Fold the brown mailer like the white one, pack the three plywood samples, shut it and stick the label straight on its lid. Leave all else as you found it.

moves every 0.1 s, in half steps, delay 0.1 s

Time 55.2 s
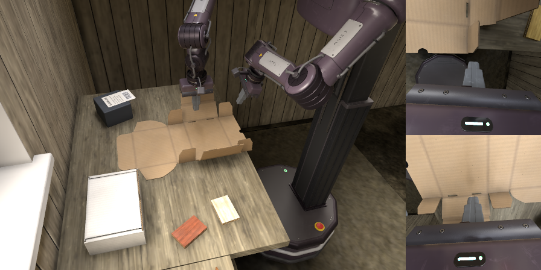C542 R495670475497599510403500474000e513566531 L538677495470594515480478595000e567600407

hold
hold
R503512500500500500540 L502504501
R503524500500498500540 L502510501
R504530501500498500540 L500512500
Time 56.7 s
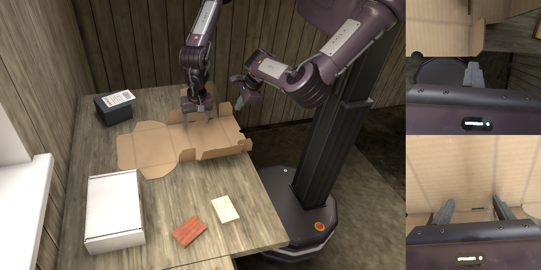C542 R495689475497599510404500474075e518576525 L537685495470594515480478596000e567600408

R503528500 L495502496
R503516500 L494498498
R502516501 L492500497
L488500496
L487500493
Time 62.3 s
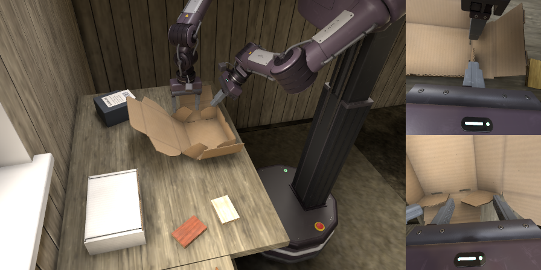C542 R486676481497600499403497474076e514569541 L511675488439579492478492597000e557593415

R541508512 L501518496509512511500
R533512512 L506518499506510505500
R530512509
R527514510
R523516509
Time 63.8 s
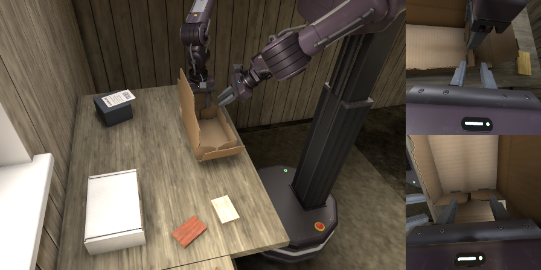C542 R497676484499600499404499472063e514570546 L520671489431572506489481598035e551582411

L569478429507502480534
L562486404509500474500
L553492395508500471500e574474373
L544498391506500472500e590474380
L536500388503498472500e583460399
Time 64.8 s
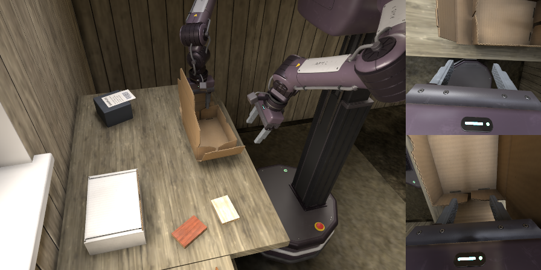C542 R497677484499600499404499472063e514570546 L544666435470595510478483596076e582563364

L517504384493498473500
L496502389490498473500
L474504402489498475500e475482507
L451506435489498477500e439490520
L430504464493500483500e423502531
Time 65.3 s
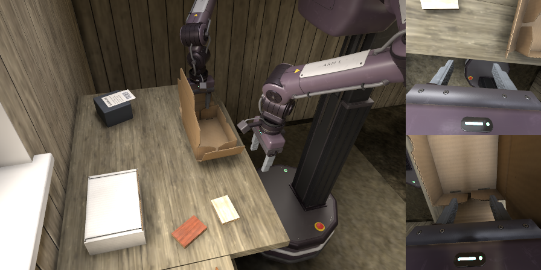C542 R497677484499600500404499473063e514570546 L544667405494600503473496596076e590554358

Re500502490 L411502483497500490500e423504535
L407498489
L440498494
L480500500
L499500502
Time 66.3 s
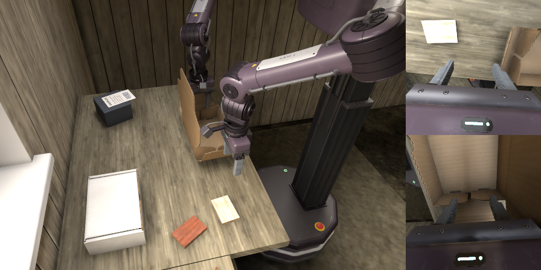C542 R497677484499600500404499473063e514569546 L524667404500600500472500596076e573555367

L486480554
L486482554e463496527
L486486554
L483494554
L485502555
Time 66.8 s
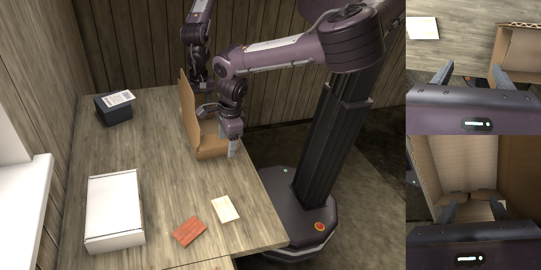C542 R497677484499600499404499473063e514569546 L520663419499600499472500596076e565555373

L486510554
L487516552
L488526548
L490534542
L491542533e479524536
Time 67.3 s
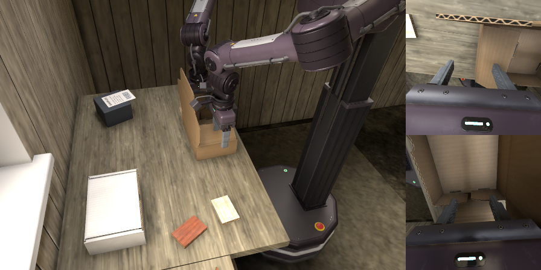C542 R497677484499600499404499473063e514569546 L516668432500600499472501596075e557560382

L494548523e484524533
L499550504
L504552491
L504554491
L502550497
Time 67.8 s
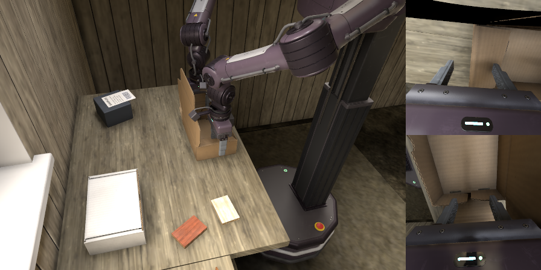C542 R497677484499600499404499473063e514569546 L515681435500600500472500596076e554567389

L502530501
hold
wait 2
L501502498500500500460
L501502498500500500460
L501502498498500499460
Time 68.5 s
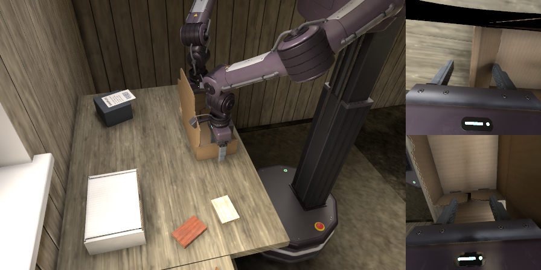C542 R497677484499600499404499473063e514569546 L515686435499600500472500596076e554571391

hold
hold
L501500498500500500460
L501498498500500500460
L502498497500500500470
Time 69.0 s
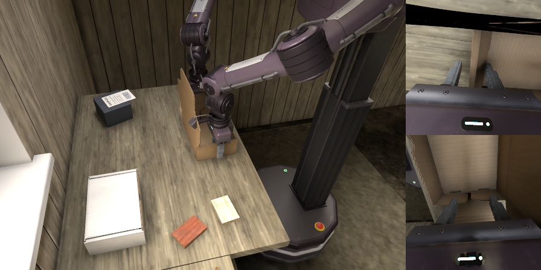C542 R497677484499600499404499473062e514569546 L515687435500600500472500596038e554571391

R506514509
hold
hold
hold
hold
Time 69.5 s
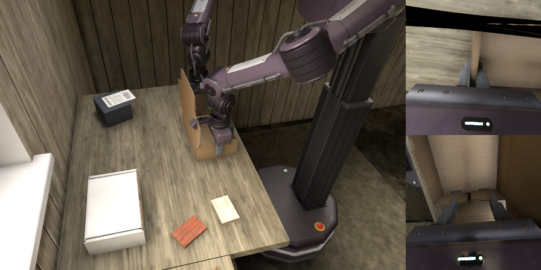C542 R497677483499600499404499473062e514569546 L515686434500600501472499596009e555571390

L500504503
L500504503498500499497
hold
L500506503
hold
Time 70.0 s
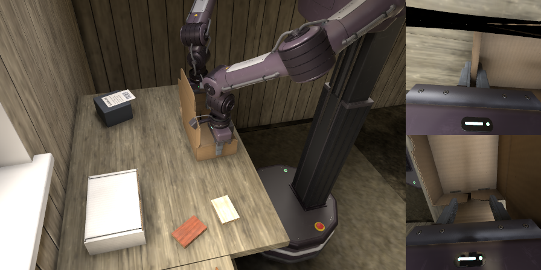C542 R497677483499600499404499473062e514569546 L515686434500600500472500596009e554571391

L500508503
L500512503
L500516503
L500518503
L500522503
L500526503
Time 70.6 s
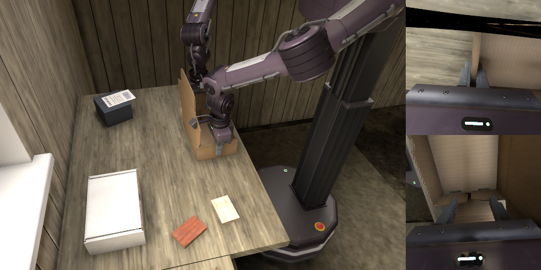C542 R497677483499600499404499473063e514569546 L515686434500600499472501596008e554571391

hold
hold
R517496510503498500514
R528476516
R526452522500506500500
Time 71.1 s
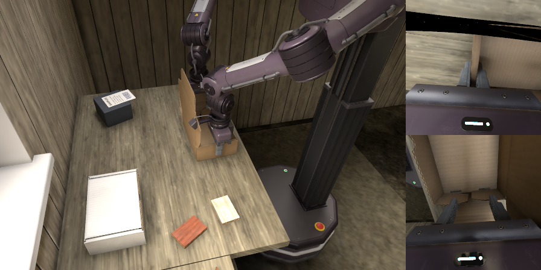C542 R499676484500600500404500472063e514569546 L515687434500600499472501596009e554571392

R519438531500516500500
R512442548501536498500 L500524503
R504452562500554497500
R494472573500562497500
R485492575501564498500e521490562
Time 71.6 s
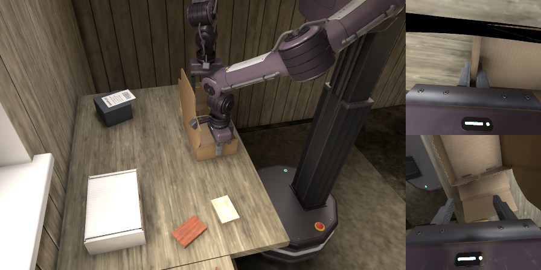C542 R504662495500600500400500497077e516563562 L515687434500600499472501596009e554572392

R479500576500564500500 Le497508510
R476500574500564500500
R475502568501564498500
R472502559501564498500
R473500544500564500500
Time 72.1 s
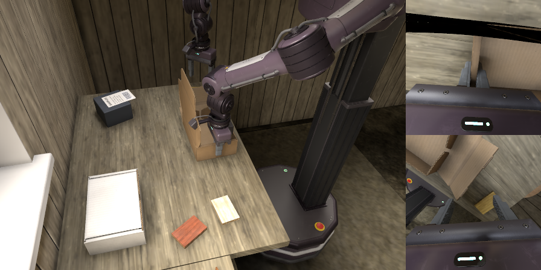C542 R499661516500600500417500556077e523562578 L515687434500600499472501596009e554571392

R474502528500564500500
R471510513500564500500
R468522499500560500500
R479536488502540501500e486516472
R493542483502518501500
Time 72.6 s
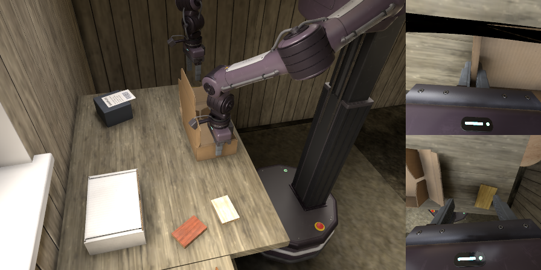C542 R491663523500600499463501593077e525564580 L515687434500600499472501596009e554571392

R499526487500506500500
hold
hold
hold
R498500499
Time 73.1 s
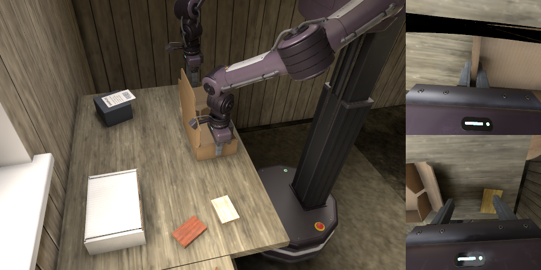C542 R490669521500600500472500596077e524566577 L515687434500600499472501596009e554571392

hold
R502498487
R507496463
R513490448
R514480446
R516474447
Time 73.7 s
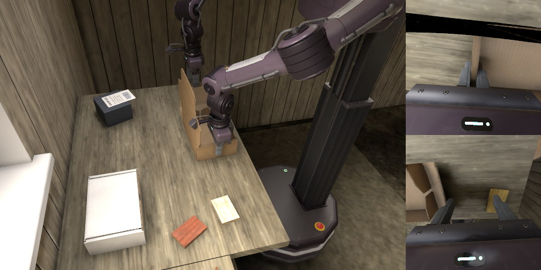C542 R492668514500600499471500596076e522567573 L515687434500600499472501596009e554571392

R516476447
R517484446
R517496443
R517504443
R517510443e486508451
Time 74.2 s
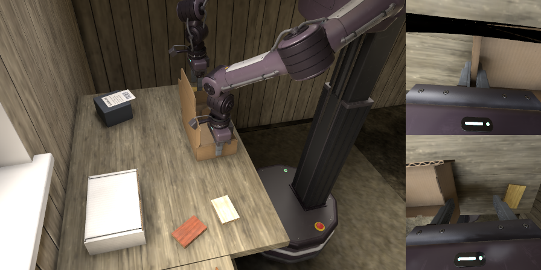C542 R496663500500600500471500596076e518568565 L515687434500600499472501596009e554571392

R517518446
R515528452
R512538459
R509546467
R506554482
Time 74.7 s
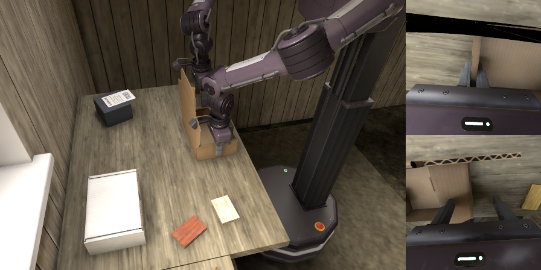C542 R500669486500600500472500596076e516573552 L515687434500600499472501596009e554571392

R501556498
R499558509
R498558506
R499544502
R499522502
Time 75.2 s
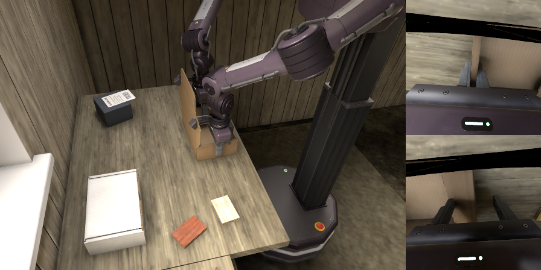C542 R500684485500600499471501596077e519580548 L515687434500600499472501596009e554571392

R499506502
hold
hold
R499502502502500501460
R499502502503500500460
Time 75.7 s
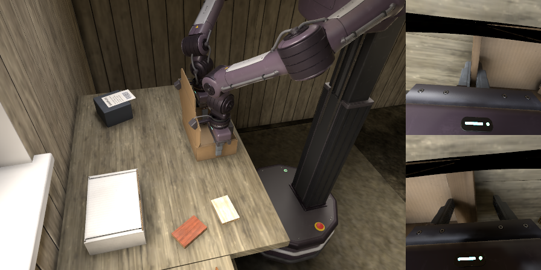C542 R500686485500600499471501596077e519581547 L515687434500600499472501596009e554571392

R500502500501500498460
hold
hold
R499502502502500501460
R498500503502500501460
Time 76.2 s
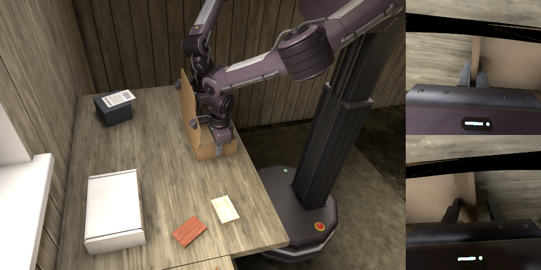C542 R501686484500600500471500596044e519581546 L515687434500600499472501596009e554571392

R498500503500500500471
hold
hold
hold
R499506502
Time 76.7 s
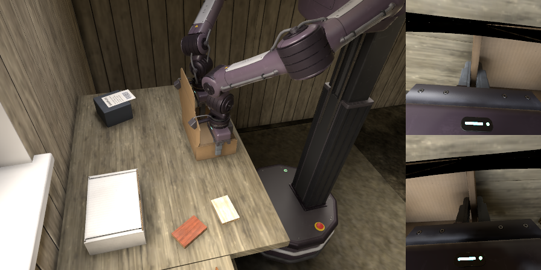C542 R500686485501600498472502596012e519581548 L515687435500600499472501596009e553571392

hold
hold
R500508497502498501497
hold
hold
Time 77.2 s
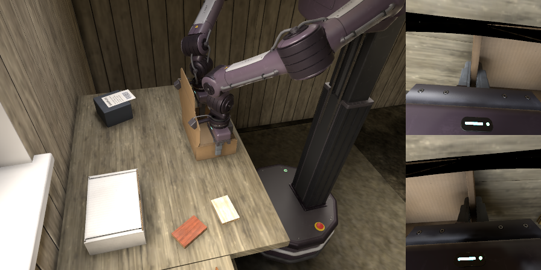C542 R500686485500600500471500596010e519581547 L515687435500600499472501596009e553571392

R500510497
R500512497e499498492
R500514497
R500518497
R500522497
R500524497
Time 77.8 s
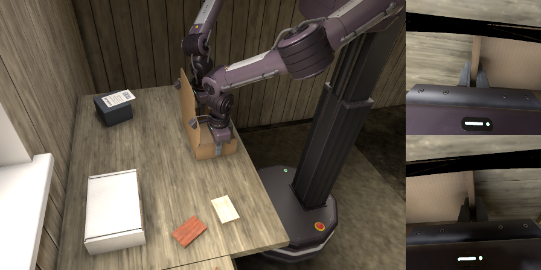C542 R500686485500600500471500596009e519580546 L515687435500600499472501596009e553571392

R500528497
hold
hold
R501514498500500500535 L504524498500500500497
R501502498
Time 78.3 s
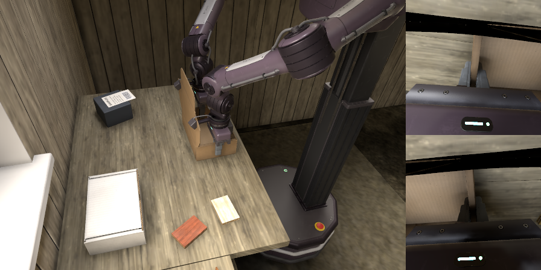C542 R500686485500600501471499596009e519580545 L515687435500600499472501596009e553571393

R501500498 L504524498500498500504
R501496496
R502484497 L504524498
R500470500
R498440506499496502500
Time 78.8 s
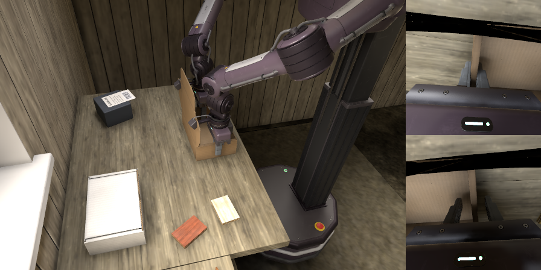C542 R500685485500600501471499596044e519580546 L515687435500600499472501596009e554571392

R496414512496490505500
R488428523491472516500e494454567
R487458532487456525500
R487476535483448527500
R487480532480446528500
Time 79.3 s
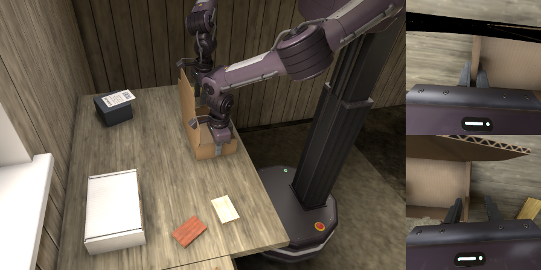C542 R499669490489599493453501588044e518570561 L515687435500600499472501596009e553571392

R489484529478446526500
R490486525475446524500
R483488520473444520500
R474488516470444518500e537476554
R465488511468446514500
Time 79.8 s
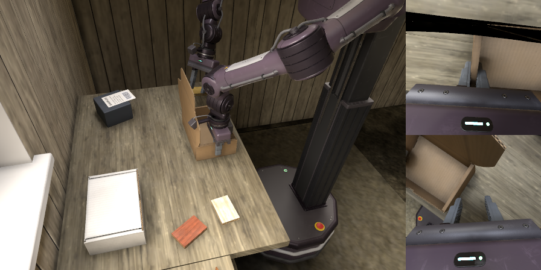C542 R495664498478590463415501553044e530564586 L515687435500600499472501596009e553571392

R457488508467446511500
R452490505467446508500
R448490497465446507500
R443490486467450501500
R442490478471452496500
